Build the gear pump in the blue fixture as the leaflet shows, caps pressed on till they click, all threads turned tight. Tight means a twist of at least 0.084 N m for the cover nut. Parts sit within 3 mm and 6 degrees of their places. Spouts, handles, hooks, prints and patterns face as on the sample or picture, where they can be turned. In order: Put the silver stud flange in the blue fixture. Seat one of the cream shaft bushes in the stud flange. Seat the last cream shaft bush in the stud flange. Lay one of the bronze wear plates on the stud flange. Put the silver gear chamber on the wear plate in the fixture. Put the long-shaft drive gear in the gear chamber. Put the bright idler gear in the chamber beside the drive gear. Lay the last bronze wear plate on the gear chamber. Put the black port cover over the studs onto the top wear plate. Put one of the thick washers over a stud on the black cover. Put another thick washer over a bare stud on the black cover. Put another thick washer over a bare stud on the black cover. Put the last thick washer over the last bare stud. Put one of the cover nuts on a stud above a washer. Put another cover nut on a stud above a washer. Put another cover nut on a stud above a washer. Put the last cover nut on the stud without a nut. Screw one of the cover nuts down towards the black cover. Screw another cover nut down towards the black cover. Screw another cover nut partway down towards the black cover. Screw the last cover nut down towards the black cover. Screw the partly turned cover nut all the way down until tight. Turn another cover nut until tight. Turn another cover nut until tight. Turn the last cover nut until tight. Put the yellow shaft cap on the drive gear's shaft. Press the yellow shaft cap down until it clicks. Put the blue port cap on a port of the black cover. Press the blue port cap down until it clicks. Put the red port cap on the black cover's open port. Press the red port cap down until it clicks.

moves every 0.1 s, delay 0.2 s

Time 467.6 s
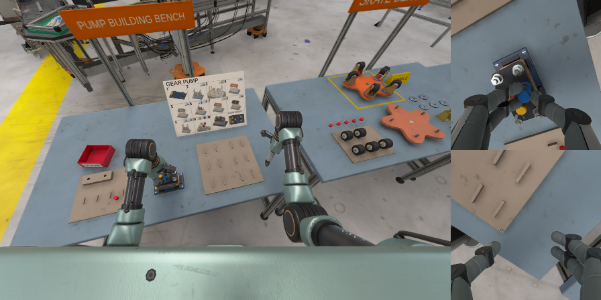C557 R551662351500600500558500581069t500456646i512543647m488543646e552620273 L432668328501600504476504403008t500513645i512488646m488488646e430627248 E500556

L501503498502500499500
L500504498
L500504499
L500504500t500492497i500506498m500506498
Lt500497499i500502499m500502499
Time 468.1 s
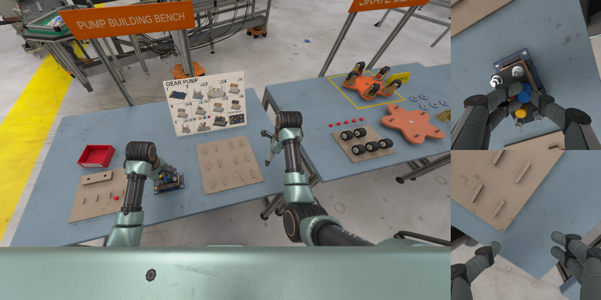C557 R551662351500600500558500581069t500456646i512543647m488543646e553620273 L432669328502600506476506403008t500513645i512488646m488488646e430627246 E500556

Lt500501500i500499500m500499500
Lt500502500i500498500m500498500
Lt500503500i500497500m500497500
Lt500504500i500496500m500496500
Lt500504500i500495500m500495500
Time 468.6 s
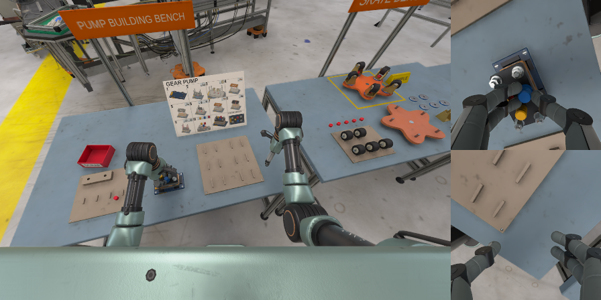C557 R551662351500600500558500581069t500456646i512543647m488543646e553620273 L432670328502600506476506403014t500517646i512485647m488486647e430627246 E500556

Lt500502500i500497500
hold
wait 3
L500493498
L501487499
L502487500497500501500
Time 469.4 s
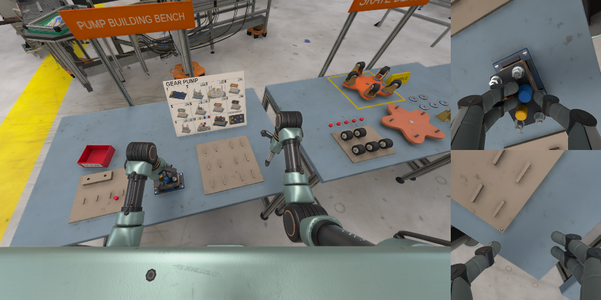C557 R551662351500600500558500581069t500456646i512543647m488543646e553620273 L432669327502600506476506403021t500519646i512482647m488481647e430627246 E500556

L504491501494500502500
L505494502494500502500
L505497501495500501500
L503499500497500501500
hold
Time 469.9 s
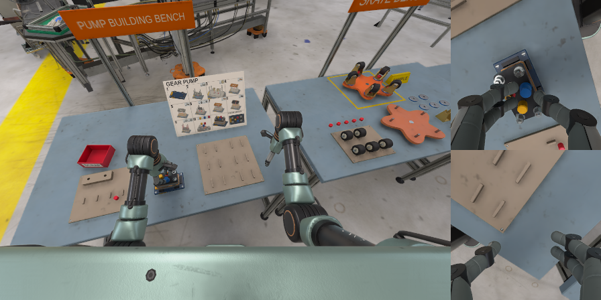C557 R551662351500600500558500581069t500456646i512543647m488543646e552620272 L434666328499600499476498403021t500519646i512482647m488481647e433627252 E500556

hold
Lt500495500i500504500m500504500
Lt500494500i500505500m500505500
L500499499t500494500i500505500m500505500
Lt500494500i500505500m500505500
